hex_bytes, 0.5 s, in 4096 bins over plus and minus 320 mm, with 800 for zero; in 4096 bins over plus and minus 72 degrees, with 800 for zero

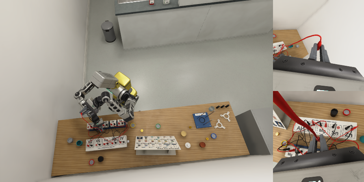R -424 1460 246, 24 78 -57, -90 -4 -43, 11. L -434 975 290, -84 34 -41, -53 -65 54, 11. Base. Camera 2467, -5 91 42, 100 5 0

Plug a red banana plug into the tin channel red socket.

8688A28197D080F85CFFA7FD76D89B8387F57DDFF6800800800
